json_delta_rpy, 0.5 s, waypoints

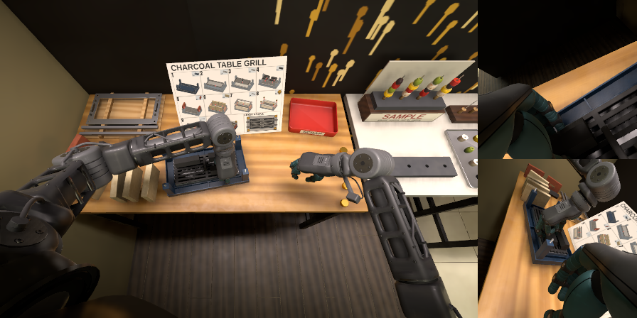R 515 3 163, 2 2 -100, -17 99 1, 20, tips 15 29 124, 24 65 125, 6 64 125, -10 40 66. L 413 255 67, 22 27 -94, 62 70 35, 29, tips 15 -23 124, 24 -67 126, 7 -68 125, -10 -42 56. Base. Head 35 66. Camera 208 34 824, 33 23 -91, 58 -81 0

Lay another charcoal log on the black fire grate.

{"right": {"position": {"x": 0.1, "y": 0.0, "z": 0.1}, "thumb": {"thumb_x": 0.2, "thumb_y": -0.2, "thumb_z": 0.4}, "index": {"index_x": -0.9, "index_y": -0.2, "index_z": -0.5}, "middle": {"middle_x": -0.7, "middle_y": 0.1, "middle_z": 0.0}, "ring": {"ring_x": 0.0, "ring_y": 0.1, "ring_z": -0.1}}, "left": {"position": {"x": -0.3, "y": 0.0, "z": -1.0}, "rotation": {"roll": 0.1, "pitch": 0.0, "yaw": 0.1}, "grip": 0.28, "thumb": {"thumb_x": 0.0, "thumb_y": -0.4, "thumb_z": 0.1}, "index": {"index_x": 0.1, "index_y": -0.5, "index_z": 0.0}, "middle": {"middle_x": -0.1, "middle_y": -0.1, "middle_z": 0.1}, "ring": {"ring_x": 0.0, "ring_y": 0.8, "ring_z": 0.5}}, "base": {"forward": 0.0, "left": -0.1, "turn_left": 0.0}, "head": {"pan": -0.4, "tilt": 0.0}}
